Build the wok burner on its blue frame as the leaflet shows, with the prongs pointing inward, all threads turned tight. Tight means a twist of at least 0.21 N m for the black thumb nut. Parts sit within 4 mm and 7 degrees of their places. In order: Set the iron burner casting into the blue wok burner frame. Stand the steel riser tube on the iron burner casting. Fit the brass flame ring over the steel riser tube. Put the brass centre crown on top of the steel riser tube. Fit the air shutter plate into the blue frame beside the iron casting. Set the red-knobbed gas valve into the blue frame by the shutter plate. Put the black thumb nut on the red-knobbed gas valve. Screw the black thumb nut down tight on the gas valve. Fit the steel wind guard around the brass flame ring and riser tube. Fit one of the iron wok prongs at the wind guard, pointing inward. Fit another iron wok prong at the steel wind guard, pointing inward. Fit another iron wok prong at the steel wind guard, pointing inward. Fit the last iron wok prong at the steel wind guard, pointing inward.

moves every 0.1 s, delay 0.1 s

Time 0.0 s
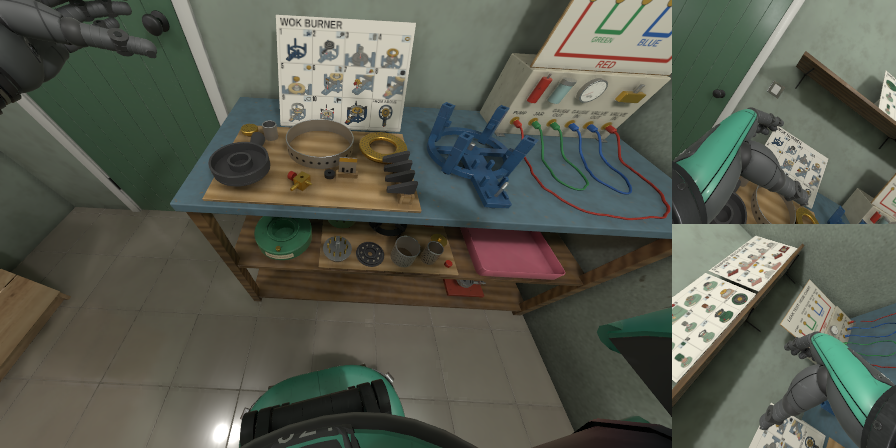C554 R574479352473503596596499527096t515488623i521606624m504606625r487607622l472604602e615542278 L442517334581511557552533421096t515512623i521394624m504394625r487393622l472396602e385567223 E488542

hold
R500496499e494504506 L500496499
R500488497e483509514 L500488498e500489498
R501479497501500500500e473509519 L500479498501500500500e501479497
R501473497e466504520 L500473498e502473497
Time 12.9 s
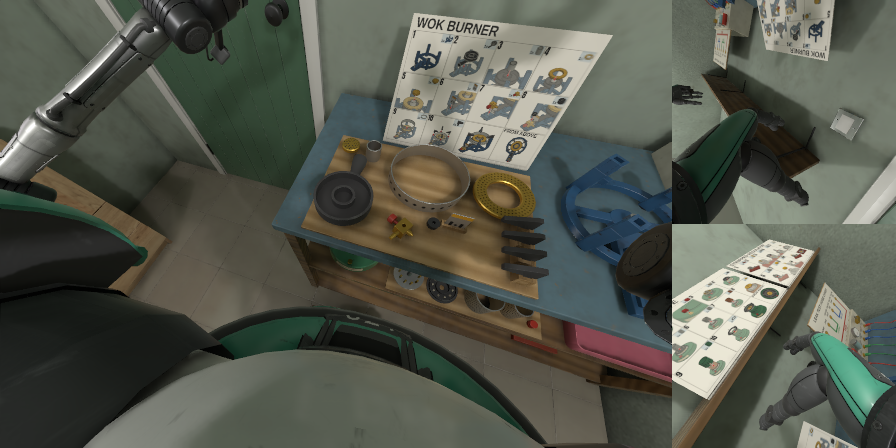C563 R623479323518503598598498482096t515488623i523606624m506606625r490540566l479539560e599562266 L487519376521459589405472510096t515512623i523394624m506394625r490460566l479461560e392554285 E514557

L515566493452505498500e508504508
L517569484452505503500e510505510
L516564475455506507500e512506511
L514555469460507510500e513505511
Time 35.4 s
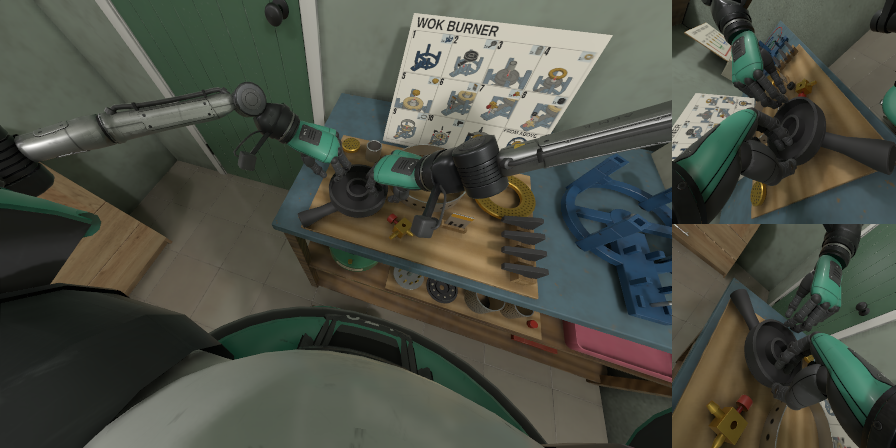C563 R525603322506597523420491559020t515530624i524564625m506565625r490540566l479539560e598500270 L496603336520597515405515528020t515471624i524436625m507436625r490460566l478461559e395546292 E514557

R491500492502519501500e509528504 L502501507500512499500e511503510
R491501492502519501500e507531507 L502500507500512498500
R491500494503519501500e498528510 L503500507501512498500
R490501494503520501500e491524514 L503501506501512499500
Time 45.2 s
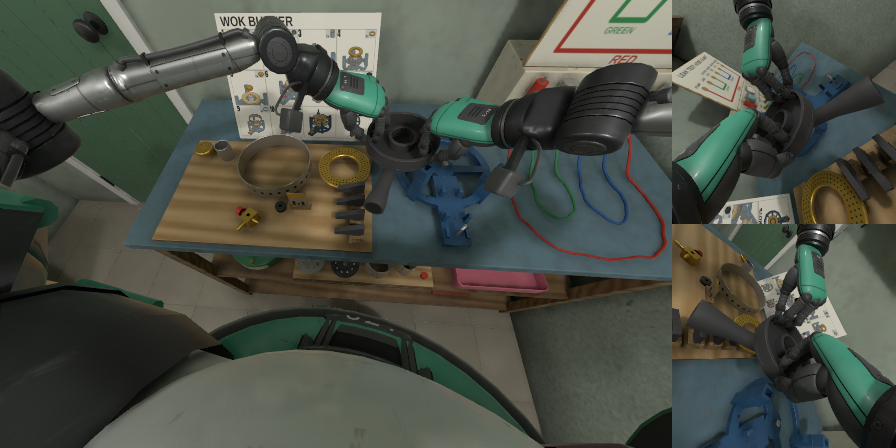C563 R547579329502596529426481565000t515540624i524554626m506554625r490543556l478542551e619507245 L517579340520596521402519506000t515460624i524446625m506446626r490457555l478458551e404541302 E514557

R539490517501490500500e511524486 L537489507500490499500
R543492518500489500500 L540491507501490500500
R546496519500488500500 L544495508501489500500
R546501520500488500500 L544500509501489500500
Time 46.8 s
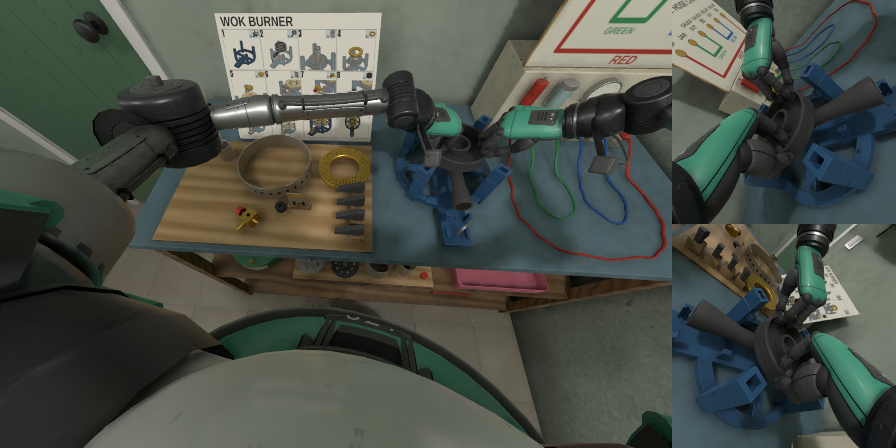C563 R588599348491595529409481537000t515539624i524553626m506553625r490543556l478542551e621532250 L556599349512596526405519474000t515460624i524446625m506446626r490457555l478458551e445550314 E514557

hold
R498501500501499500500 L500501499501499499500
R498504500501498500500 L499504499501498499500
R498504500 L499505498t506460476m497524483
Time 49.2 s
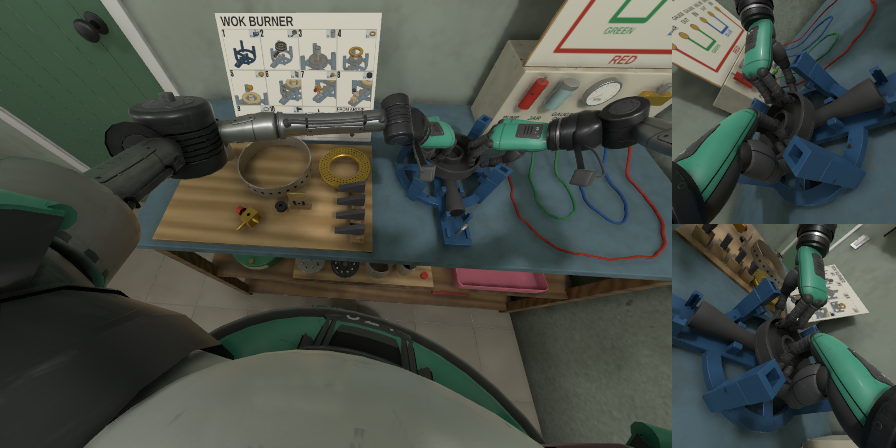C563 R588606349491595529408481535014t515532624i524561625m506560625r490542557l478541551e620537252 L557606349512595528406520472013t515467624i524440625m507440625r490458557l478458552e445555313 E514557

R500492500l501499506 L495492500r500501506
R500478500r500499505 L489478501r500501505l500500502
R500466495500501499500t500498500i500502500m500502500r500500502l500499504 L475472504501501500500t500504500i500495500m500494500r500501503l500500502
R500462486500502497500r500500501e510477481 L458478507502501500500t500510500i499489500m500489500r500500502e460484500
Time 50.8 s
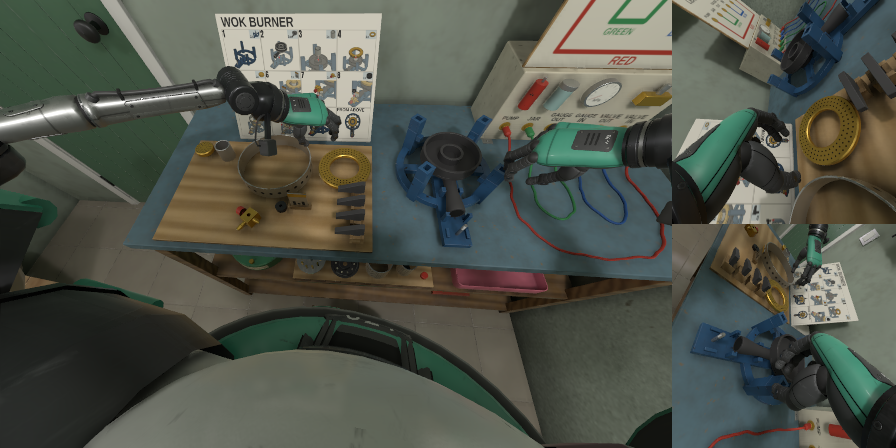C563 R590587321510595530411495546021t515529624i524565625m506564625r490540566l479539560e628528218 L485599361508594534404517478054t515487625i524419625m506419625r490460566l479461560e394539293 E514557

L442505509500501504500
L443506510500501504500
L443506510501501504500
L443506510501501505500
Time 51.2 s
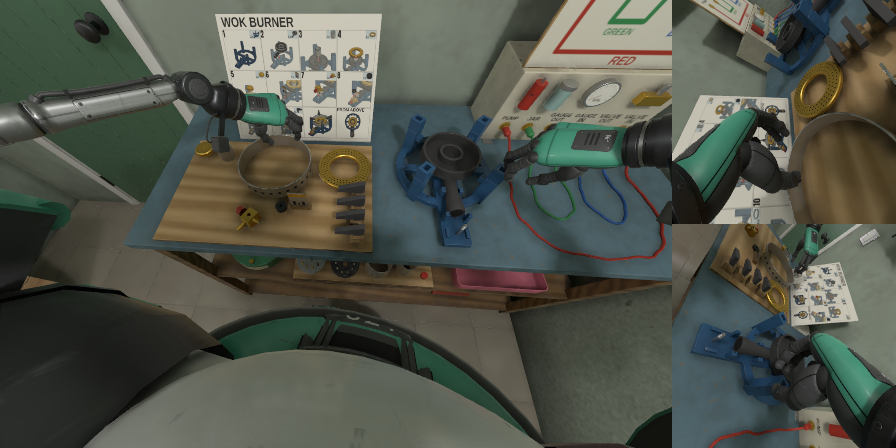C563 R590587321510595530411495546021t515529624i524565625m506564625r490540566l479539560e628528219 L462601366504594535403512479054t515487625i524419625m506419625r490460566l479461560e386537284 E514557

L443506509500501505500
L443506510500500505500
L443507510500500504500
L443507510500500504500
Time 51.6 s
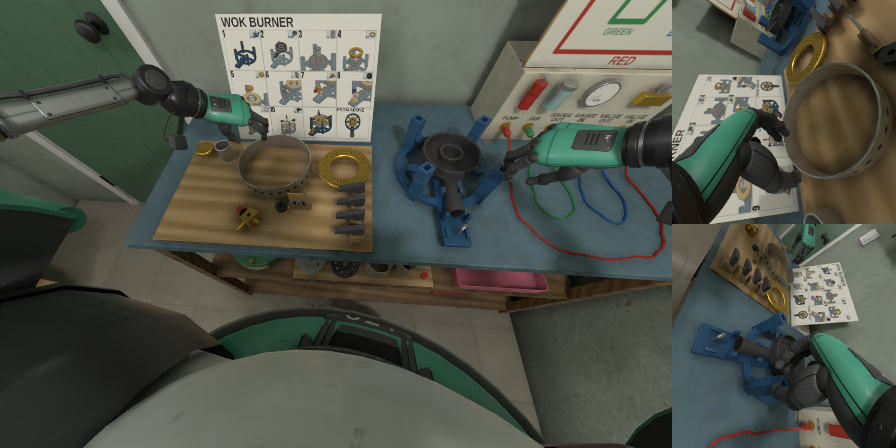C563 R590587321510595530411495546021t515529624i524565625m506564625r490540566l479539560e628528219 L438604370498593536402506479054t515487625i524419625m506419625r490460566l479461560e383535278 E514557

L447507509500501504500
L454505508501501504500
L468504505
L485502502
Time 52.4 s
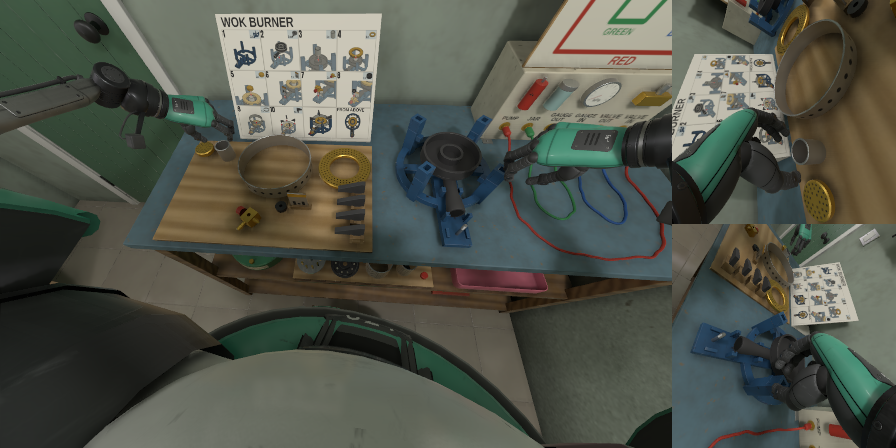C563 R590587321510595530411495546021t515529624i524565625m506564625r490540566l479539560e628528219 L416607373494593536402501481054t515487625i524419625m506419625r490460566l479461560e382535276 E514557

L501507500499500500500
L502515499
L502520499499500501500
L501518500t500496500i500503500m500503500e503502505
L500511500t500494500i500505500m500505500
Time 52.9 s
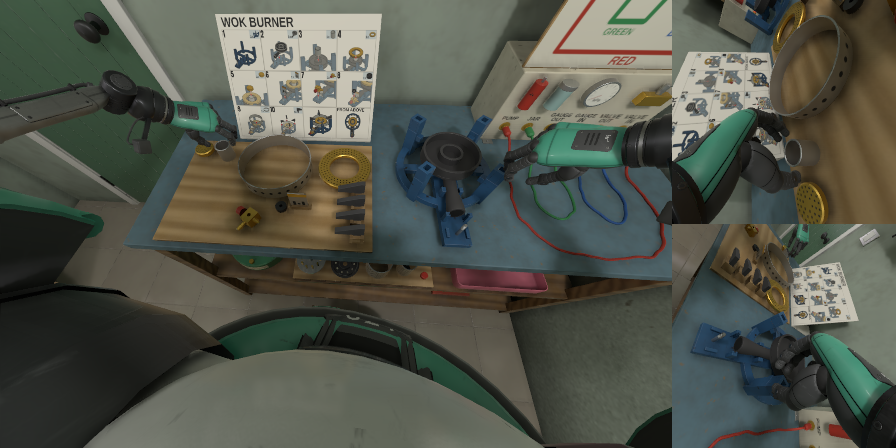C563 R590587321510595530411495546021t515529624i524565625m506564625r490540566l479539560e628528219 L416612373493593535402500480054t515487625i524419625m506419625r490460566l479461560e383537277 E514557

L500505500i500505500m500505500
Lt500495500i500505500m500505500
Lt500496500i500505500m500505500
Lt500495500i500505500m500505500
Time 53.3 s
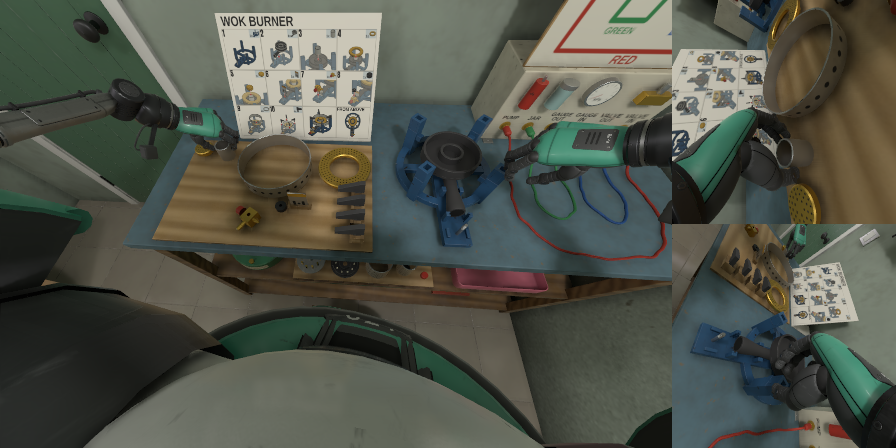C563 R590587321510595530411495546021t515529624i524565625m506564625r490540566l479539560e628528218 L416615373493593535402500481043t515482625i524424625m506424625r490460566l479461560e383537278 E514557

Lt500499500i500501500m500501500
L500497500t501491498i499503499m500503499r500500499l500500499
L503483499t502483496i499507499m500506498r500500497l500500497
L509467499500501499500t502479495i499509498m500509497l501500497
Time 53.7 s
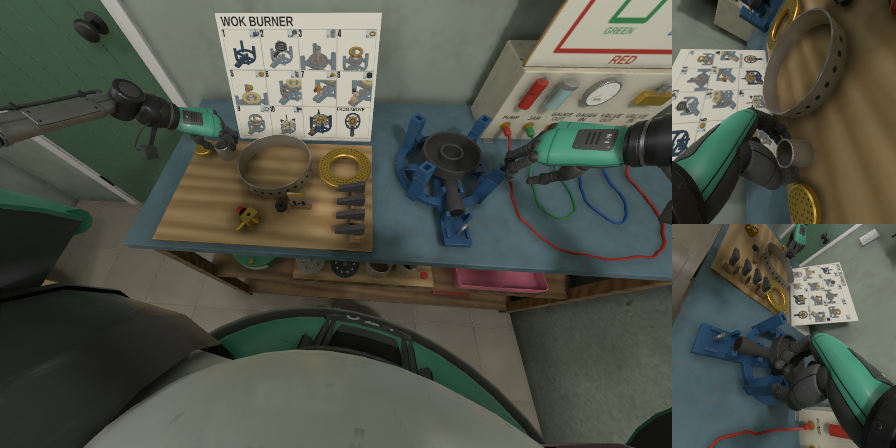C563 R590587321510595530411495546021t515529624i524565625m506564625r490540566l479539560e628528219 L417615373493593535402500480039t515481625i524427625m506427626r490460566l479461560e383537278 E514557

L522458497500502499500i499510498r500500497
L534458496499504499500t501480495i499512497m499511496r500500497l501499497
L544464495499504499500m499511497
L549472495499505498500r500500497l500500498
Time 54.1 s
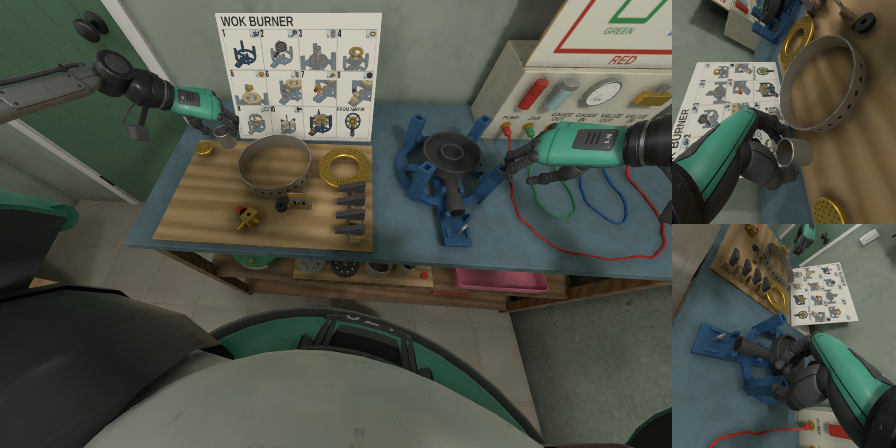C563 R590587321510595530411495546021t515529624i524565625m506564625r490540566l479539560e629528219 L423602372495593535402501482037t515478624i524427625m506427625r490460562l479461557e382534276 E514557

L553479494499505498500i498511498r500500497l500500498
L554481495499505498500
L556485494499505498500e511501518
L556488494500506498500r499499498l500499498e513500520
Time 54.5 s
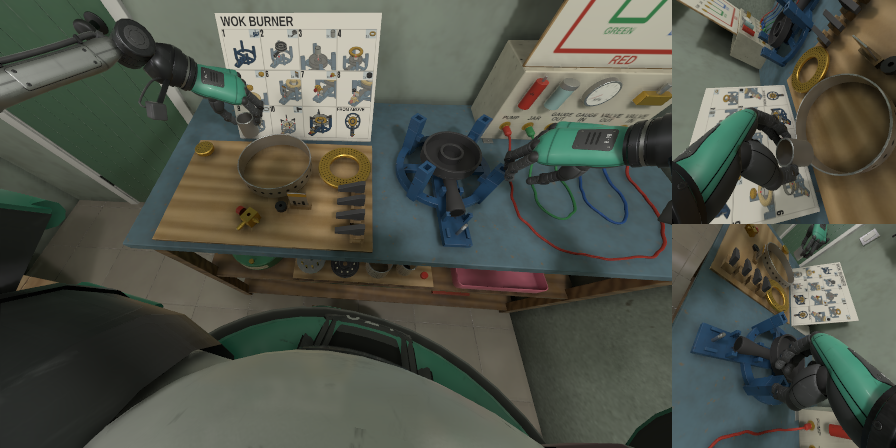C563 R590587321510595530411495546021t515529624i524565625m506564625r490540566l479539560e628528219 L445590370499594534401503490036t515479624i524427625m505428625r491460558l479460553e384534280 E514557

L557490493500506498500e514501520
L557492493499506497500e517503523
L557493493499505497500r500498499l500499499
L557495494500505498500
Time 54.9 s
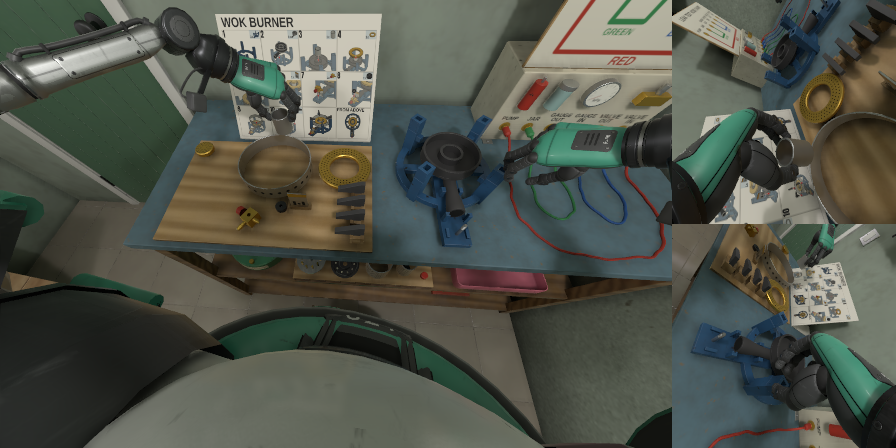C563 R590587321510595530411495546021t515529624i524565625m506564625r490540566l479539560e628528219 L469586367505594533400505498036t515479624i524427625m505428625r490459557l479459551e390534289 E514557

L557495493500506498500
L557496493500506498500
L557498493500505498500e530502524
L557499494501505498500e532501523
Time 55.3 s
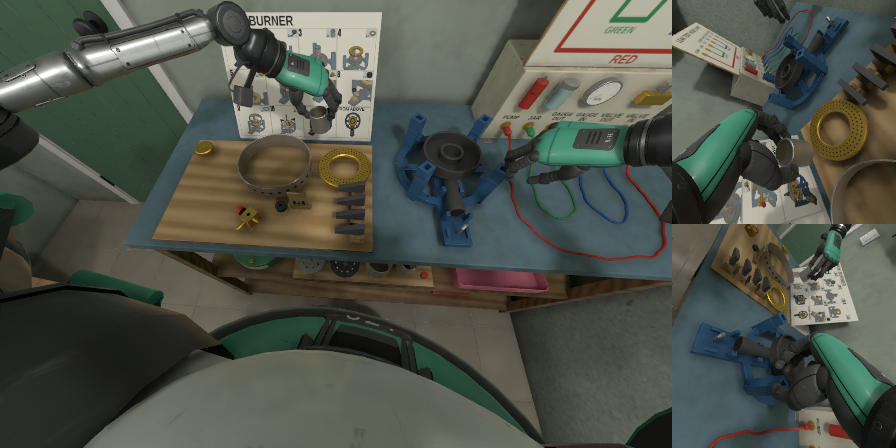C563 R590586321510595530411495546021t515529624i524565625m506564625r490540566l479539560e628528218 L492584365509594532400508506036t515479624i524427625m505428625r490457556l478458551e400536299 E514557

L556499494501506498500e535501522
L557500493500506497500e538505521
L557501493500505497500e539504519
L556503493501505498500
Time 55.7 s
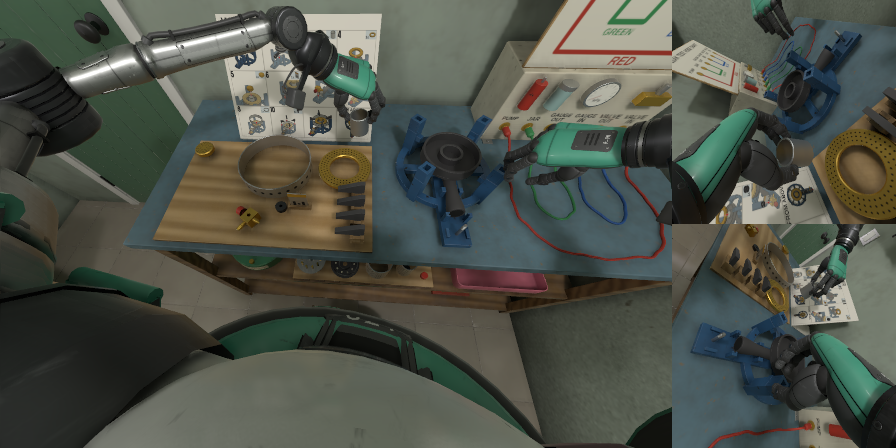C563 R590587321510595530411495546021t515529624i524565625m506564625r490540566l479539560e628528219 L512585363514594531401510513036t515479624i524427625m505428625r490457556l478458551e414537309 E514557

L556502493501506498500t500480495m501509497
L557502493501506497500
L557504493501505497500e547506508
L556506493501505498500e549504505
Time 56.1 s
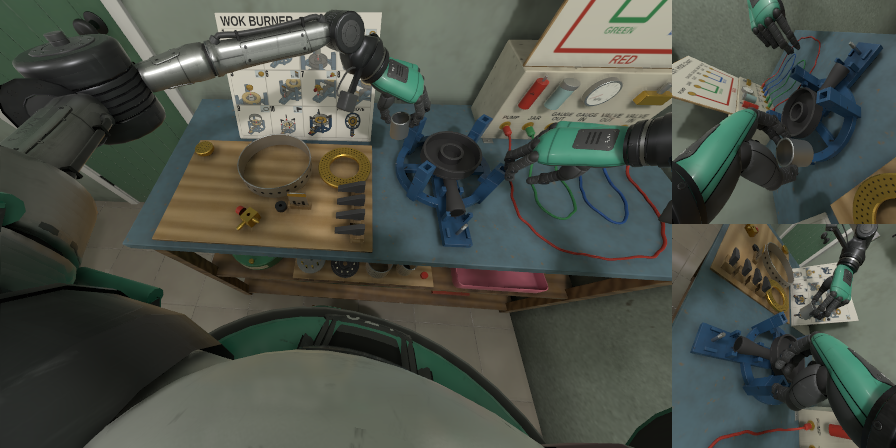C563 R590587321510595530411495546021t515529624i524565625m506564625r490540566l479539560e628528218 L536585360519594530403513520036t514479624i524427625m506428625r490457556l478458551e432540315 E514557

L555507493501505498500e551505502
L554509493501505498500e551509497
L547511494501505498500e547510494
L536512496501504498500e538507493
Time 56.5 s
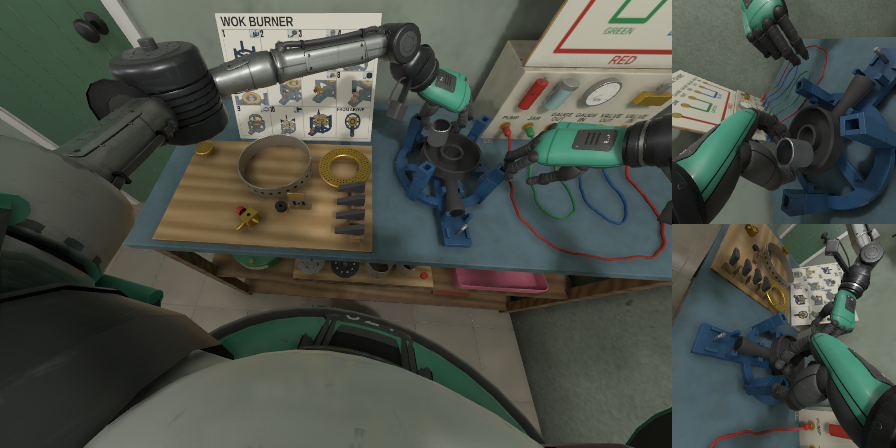C563 R590587321510595530411495546021t515529624i524565625m506564625r490540566l479539560e628528219 L559588357523593529405515527036t514479624i524427625m506428625r490457556l478458551e453542316 E514557

L519509498e521506495
hold
hold
L499499500
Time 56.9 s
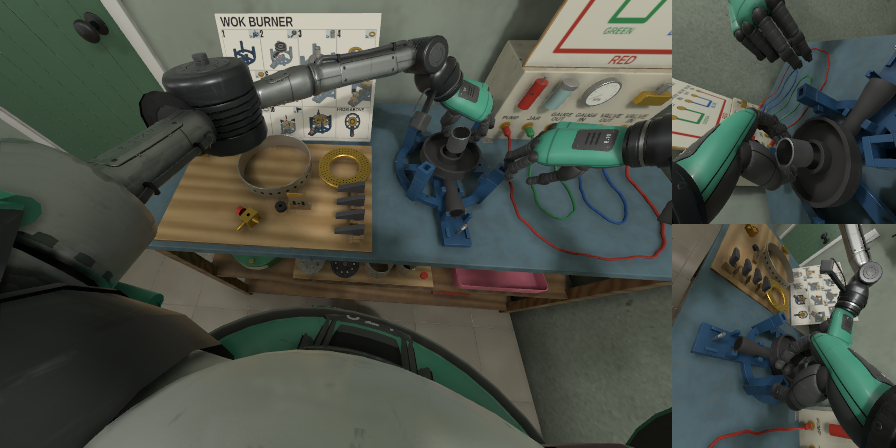C563 R590587321510595530411495546021t515529624i524565625m506564625r490540566l479539560e628528219 L572592356526592529407517532036t514479624i524427625m506428625r490457556l478458551e463545314 E514557

L500500500
L499503501497501500500
L498506501494501500500t503480495m500510497
L497507500495501500500
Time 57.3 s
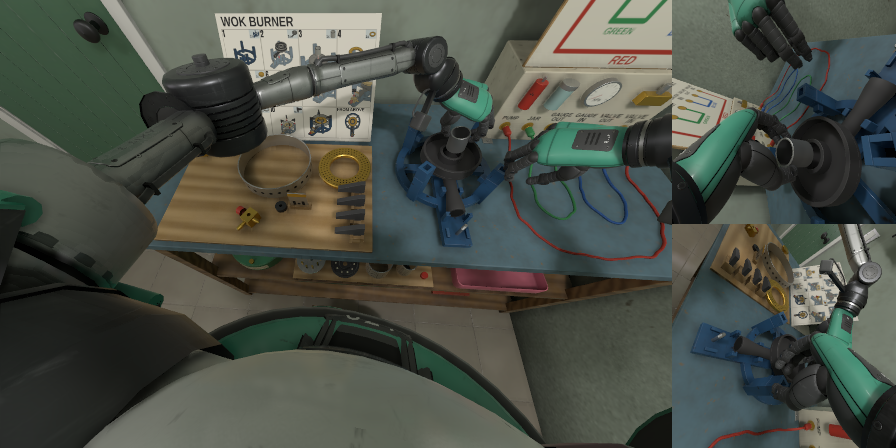C563 R590587321510595530411495546021t515529624i524565625m506564625r490540566l479539560e628528219 L572593356527592528407517532036t514479624i524427625m506428625r490457556l478458551e463545314 E514557

L498505500
L497503501
L497502501
L498502500500500501500
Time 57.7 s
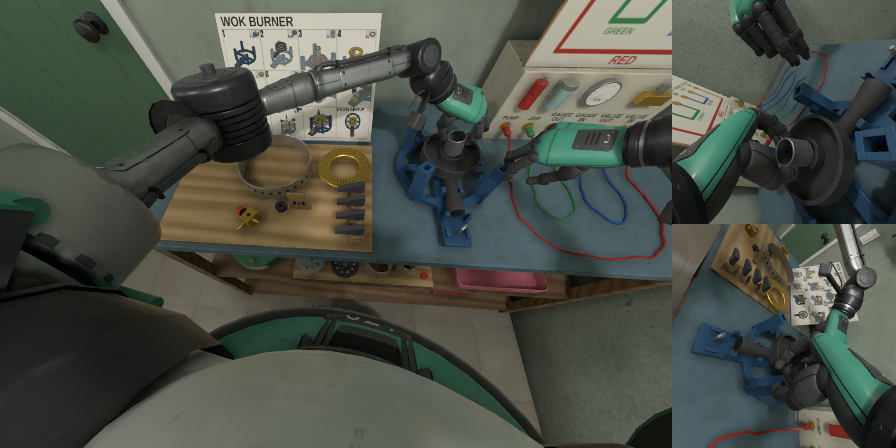C563 R590587321510595530411495546021t515529624i524565625m506564625r490540566l479539560e628528219 L571595356527593523407519532036t515479624i524427625m506428625r490457556l478458551e464547313 E514557

L500503500501500502500
L502504499502500505500
L503503499502500506500
L502501499
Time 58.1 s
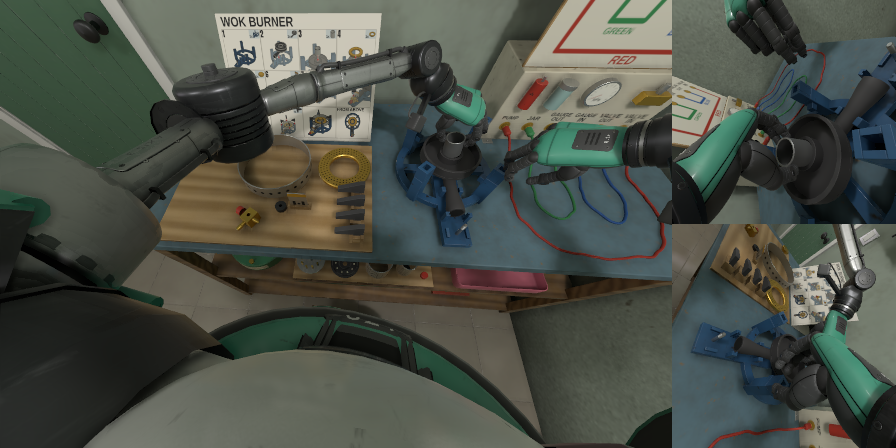C563 R590587321510595530411495546021t515529624i524565625m506564625r490540566l479539560e628528219 L571596356524594524407516532036t515478624i524427625m506428625r490457556l478458551e465546313 E514557

L501499500501500502500
hold
hold
L502502499502500505500
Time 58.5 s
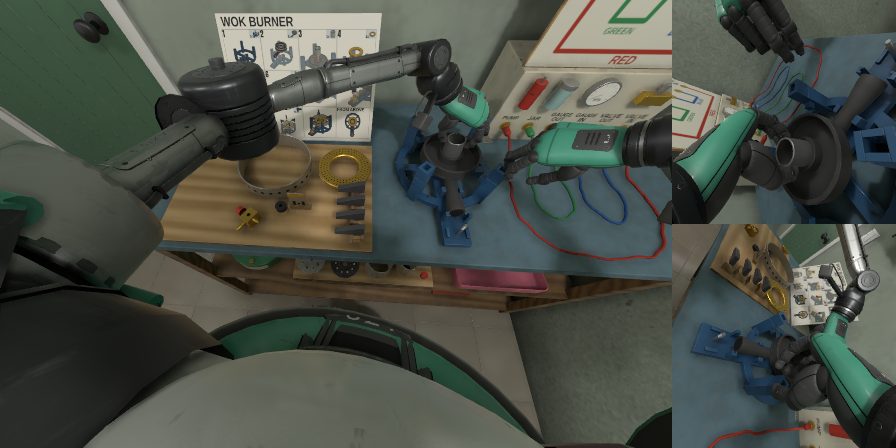C563 R590587321510595530411495546021t515529624i524565625m506564625r490540566l479539560e628528219 L571597356520594526406511532036t515478624i524427625m506428625r490457556l478458551e468545313 E514557

L505504498503500510500
L504506499
L502505499501500503500
L499506500
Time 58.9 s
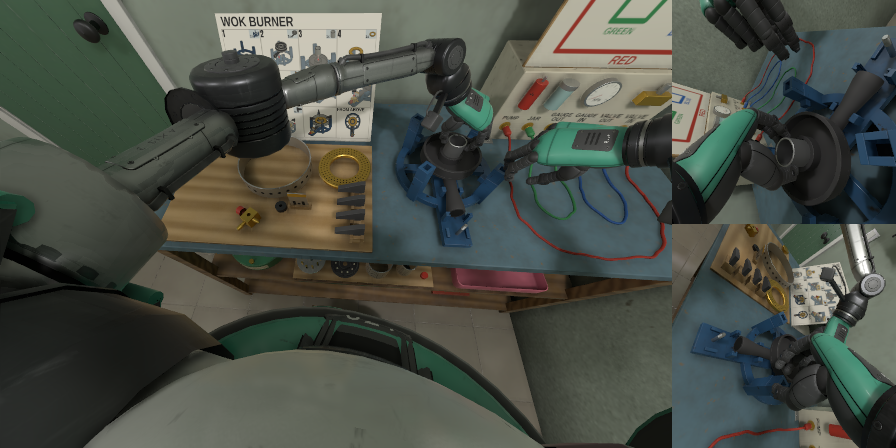C563 R590587321510595530411495546021t515529624i524565625m506564625r490540566l479539560e628528219 L572598356512595528406503533036t515478624i524427625m506428625r490457556l478458551e473543311 E514557

L500504500t501485497i499509498m500508498
Lt500495499i500503499m500503499
L500499499t500501500i500499500m500499500
Lt500501500
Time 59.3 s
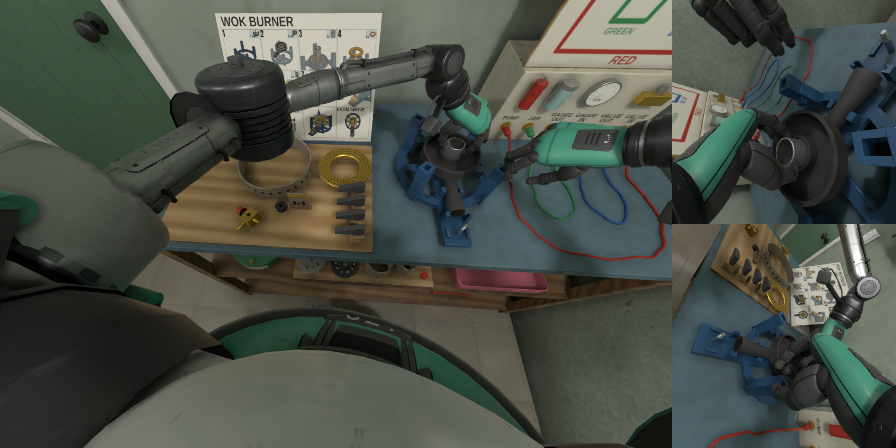C563 R590587321510595530411495546021t515529624i524565625m506564625r490540566l479539560e628528219 L572600356512595528405502533037t515479624i524427625m506428625r490457556l478458551e473544311 E514557

Lt500501500i500498500m500498500
Lt500502500i500497500m500498500
Lt500504500i500496500m500496500r500501501l500501501
Lr500503503
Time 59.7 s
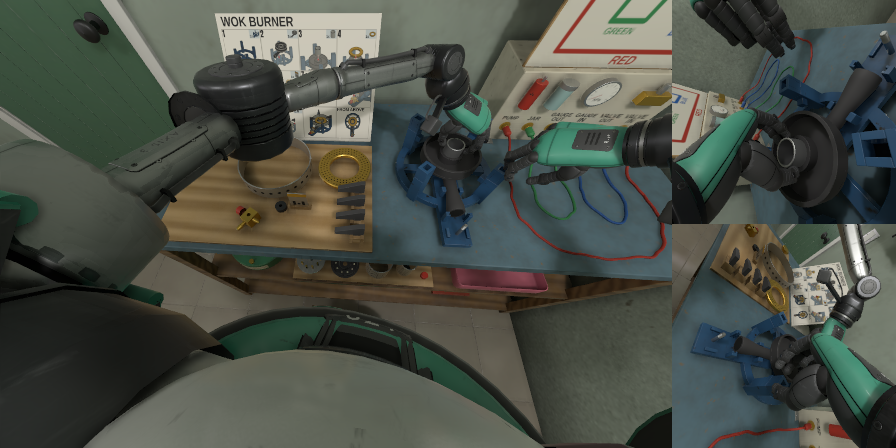C563 R590587321510595530411495546021t515529624i524565625m506564625r490540566l479539560e628528219 L572600356512595528406502533041t515481624i524425625m506425625r490457556l478458551e473544311 E514557

L499497500500499500500i499499500r500502506l500501504
L495486500500498499500r500501504
R498499501t500496500i500504500m500504500 L488474500500497498500t500496500i500503500m500503500r500500507l501501507e475486510
R488499506500497500500t500491500i500509500m500509500 L471475500500493495500i500502500m500502500r500500505e453486515
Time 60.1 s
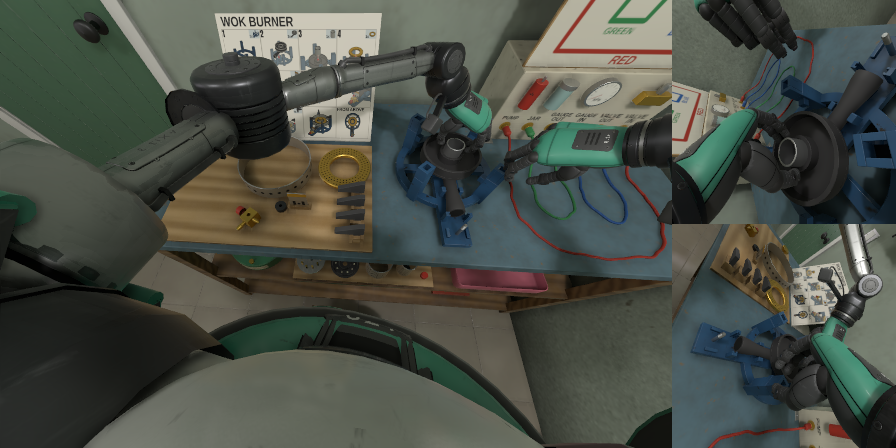C563 R590587321510595530411495546021t515529624i524565625m506564625r490540566l479539560e628528219 L572598355512595529405502532048t515485624i524422625m506422625r490460561l478460554e471543312 E514557

R475499513500493500500t500491500i500509500m500509500 L455483498499489493500t501490499i500504500m500505499r500499502l501500502e434490514
R462500520500490500500 L445493497498487492500t500499500i500501500m500501500r500500501l500500501e426496508
R455501525500489500500e494492544 L443499497497487492500t500493499i500505499m500504499r500500499l500500499e430498500
R453502527501489499500 L444504497497487492500t500503500i500501500m500499500r500500501l500501501e435500494
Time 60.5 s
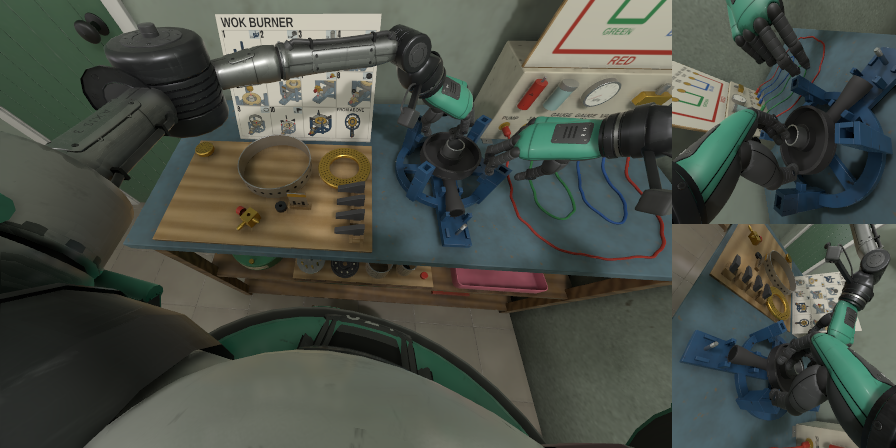C563 R581587325508595530408495539039t515520624i524574625m506574625r490540566l479539560e628526227 L556590355516594530402510519037t515478624i524425625m506426625r490460565l479460559e448538317 E514557

R453502526501488499500 L445506497497486493500m500499500e440500489
R453504525501488500500 L446510496496486495500l500500501
R454503526500488501500 L446509497496486497500
R454506526499488502500e476503546 L446513497496486498500
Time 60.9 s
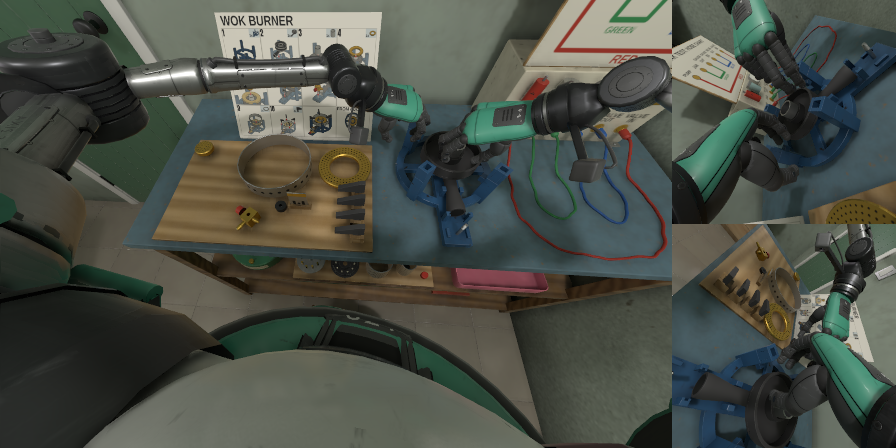C563 R562588336504595532403496523040t515519624i524574625m506574625r490540566l479539560e622524247 L534592353519593530402521499039t515480624i524426625m506426625r490460566l479461560e423538312 E514557

R454508526498488502500 L447514497496486499500
R454510526498488503500 L448516497496487500500
R455514525497488503500 L449518497496487501500
R457517526496488504500 L451522497496486501500
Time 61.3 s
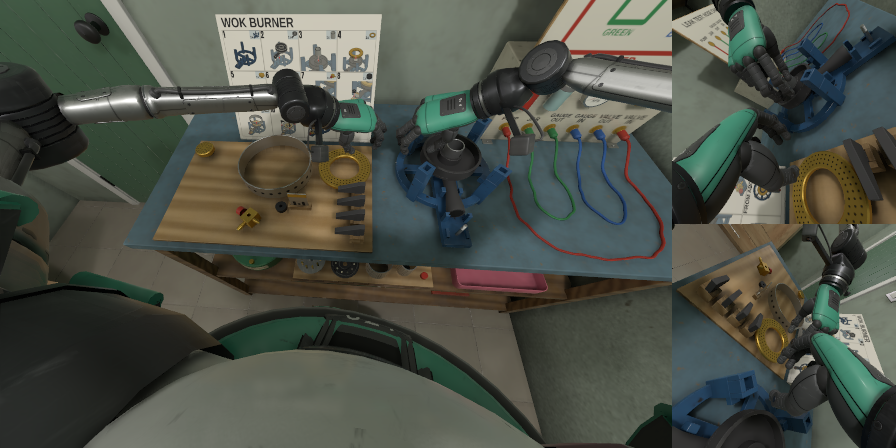C563 R545591345497596529400495508040t515519624i524574625m506574625r490540566l479539560e611528265 L515597352517594528404522481040t515480624i524426625m506425625r490460566l478461560e405540303 E514557

R459521525495489505500e454524538 L455525497497487502500
R462528523495490506500e451527532 L466526498498490502500
R468533520496491505500e449529526 L478524499498494502500
R478535513497494504500e457527516 L490516500
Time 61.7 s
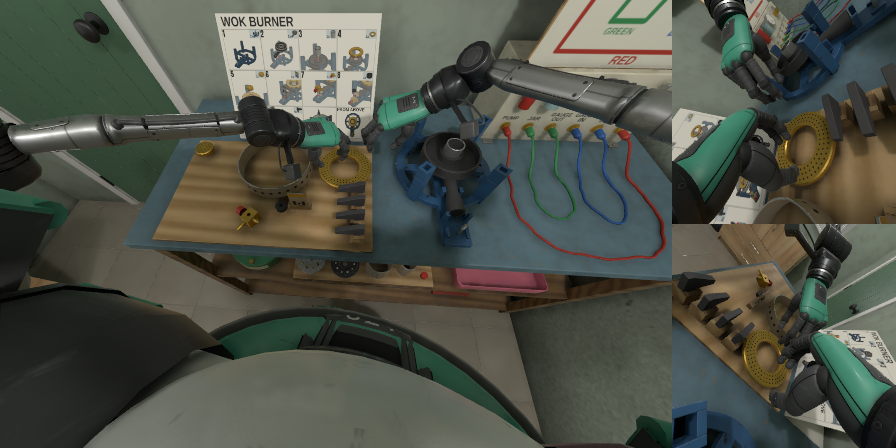C563 R525600356486597520401487490040t515519624i524574625m506574625r490540566l479539560e593538281 L494608351510596526410519462040t515481624i524426625m506425625r490460566l478461560e395542293 E514557

R489532507499497502500e470521508
R497520503e486512503
L500499499
hold
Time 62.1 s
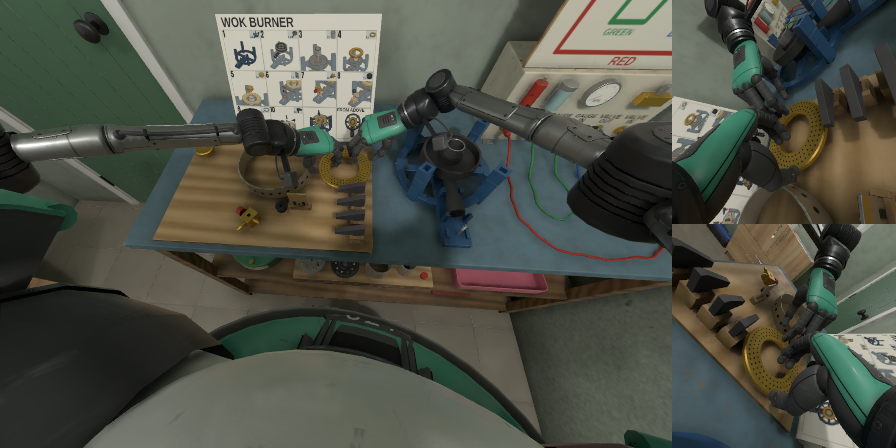C563 R518613360481597516403483484040t515519624i524574625m506574625r490540566l479539560e579547285 L492612351508596525410518460040t515481624i524426625m506425625r490460566l478461560e395543292 E514557

hold
R500500500500500500500
hold
R500503500 L501504499
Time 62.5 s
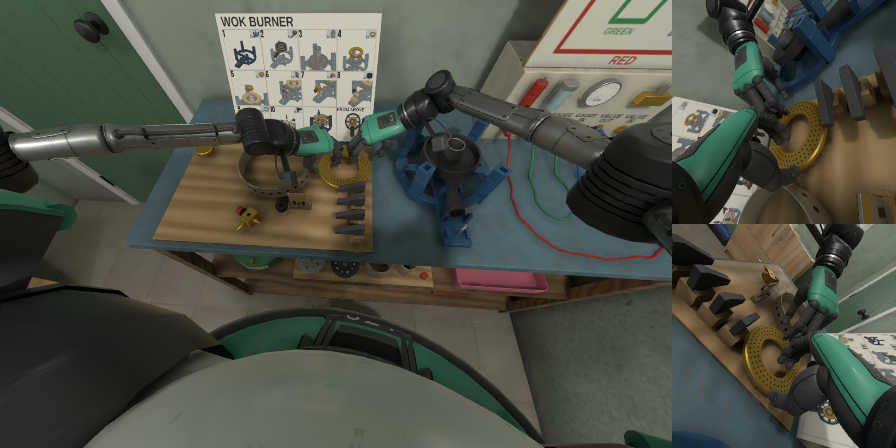C563 R519613360481597516403483485040t515519624i524574625m506574625r490540566l479539560e579547285 L491612351508596525410518460040t515481624i524426625m506425625r490460566l478461560e394543292 E514557

R501510501 L501512498
R501515501 L501518497499500500500
R501517500 L500519498
R500514500t500505500i500495500m500496500 L500514500t500495500i500505500m500504500
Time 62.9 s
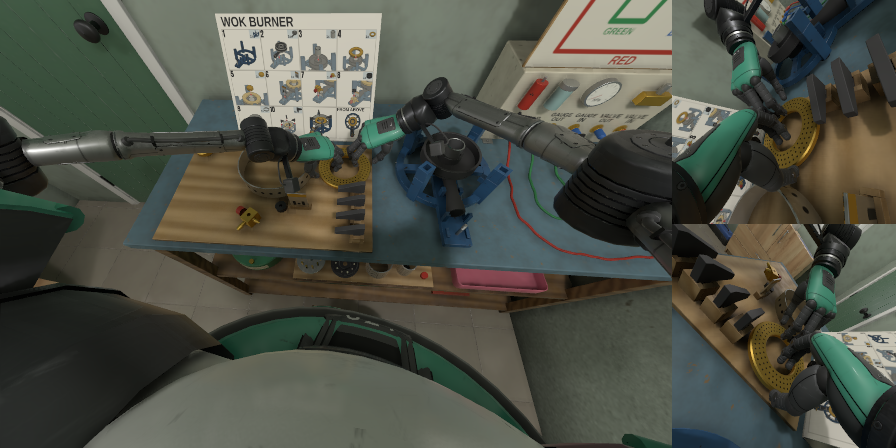C563 R519617360481597516403483485040t515519624i524574625m506574625r490540566l479539560e577549285 L492617350508597524410518460040t515481624i524426625m506425625r490460566l478461560e395545293 E514557

R500509500 L500508500
Ri500495500m500496500 Li500505500m500504500
Rt500503500i500495500m500496500 L500500499t500497500i500505500m500504500
Rt500503500i500495500m500496500 Lt500497500i500502500m500504500
Rt500499500i500499500m501500500 Lt500502500i500500499m500501500
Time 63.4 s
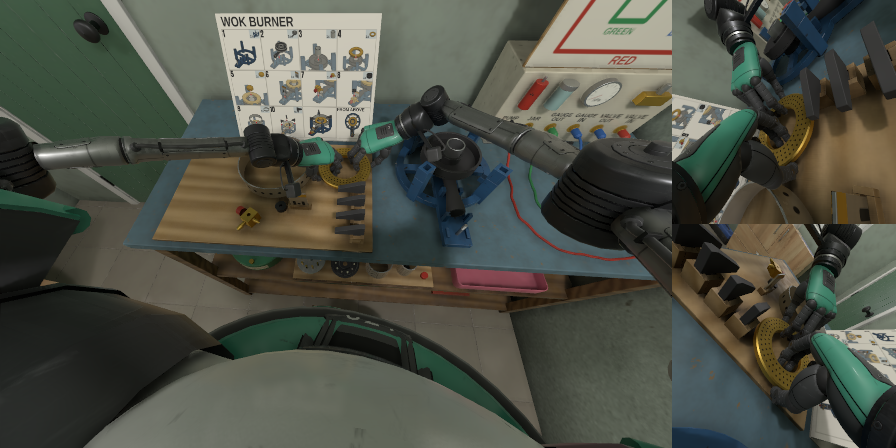C563 R519620360481597516403483485031t515524624i524569625m506570625r490540566l479539560e575551285 L492620350508597524410518459031t515476624i524431626m506430625r490460566l478461560e396546293 E514557

Rt502515496i499492497m500493497r500500498l500501499 Lt501485496i499509497m500507497r500500498l500500499
Rt504532489i498484495m499485494r500500497l501500497 Lt503468489i498518495m499514494r500500497l501500497
Rt505542481i497478492m499479491r500500497l501500497 Lt505458480i497524492m499521491r500500497
Ri497478492m499480491r500500497l501501497 Lt505459481r500500497l501499497
Rt505541481i497477492m499479491r500500497l501500497 Li497524491m499521491r500500497
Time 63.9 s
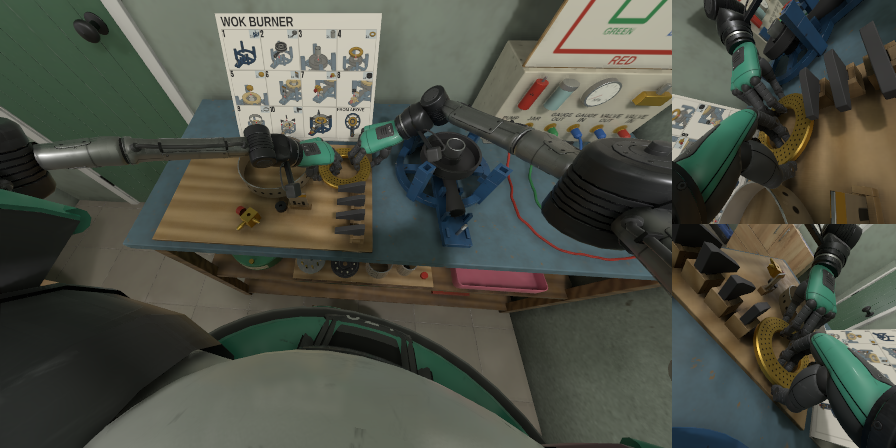C563 R519620360481597516403483485025t515527624i524567625m506568625r490540564l479539557e575551285 L492620350508597524410518459026t515473624i524433625m507432624r490460564l479461557e396546293 E514557

Rr500500497l500500498 L500500500r500500497l500500498
R500497499t505541480r500500497l500500498 L500497500t505459480r500500497l500500498
R501485499 L501485500
R503470499500501500500r500501497l500501498 L503470500r500499497l500499498
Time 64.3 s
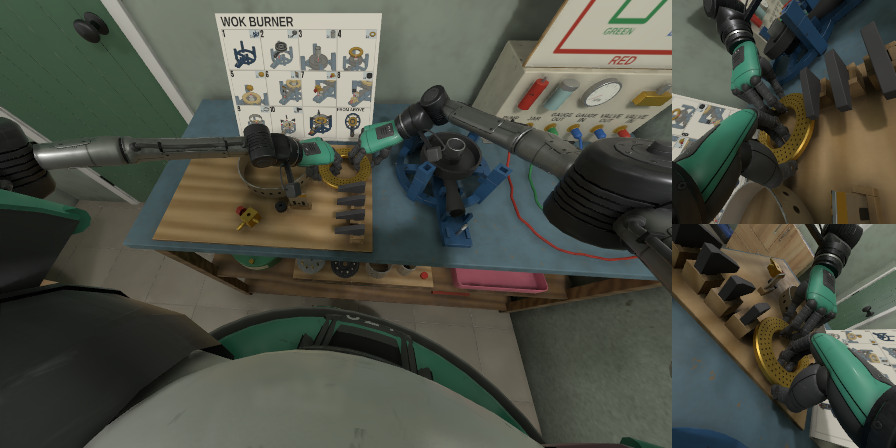C563 R519620360481597516403484485025t515528624i524567625m507568625r491540559l479540554e575551285 L492620350508597524410517459025t516473624i525433625m508433625r490460560l479460554e396546293 E514557

R512458498500503500500e528475496 L511458501501503500500e499481505
R521455495500505500500e535473491 L519454501500506500500
R530458494500508501500r499501499l500501499e539475486 L528457503500509500500r499499499l500499498
R535463493500510501500e540479481 L533463503500511499500
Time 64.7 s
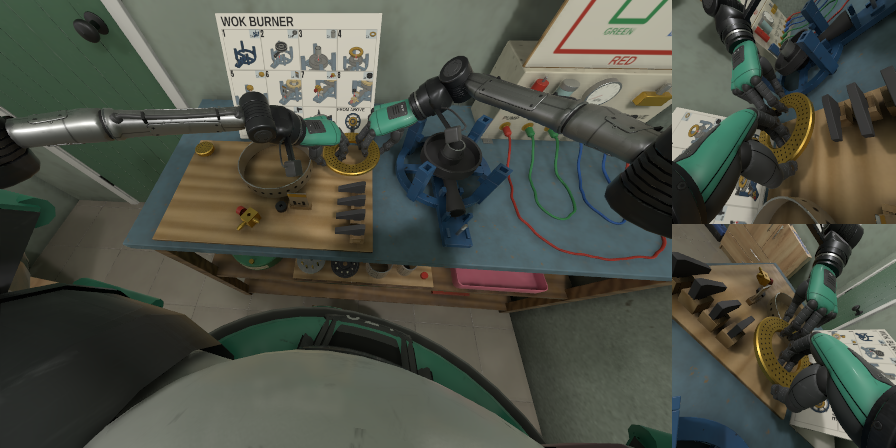C563 R525604359483597518402484490025t516528624i524567625m507568625r491541557l479541552e586543283 L497604351509597524408517464025t516473624i525433625m509433625r490459557l479459552e396540295 E514557

R537471493499511501500e536482479 L536470504500512499500
R537475493500510500500i496477491r500501499l500501499e532485478 L536474504500512499500r500499499
R537479493500510500500e528487478 L536478504501511499500
R536482492500511500500e526489477 L536482504501511499500
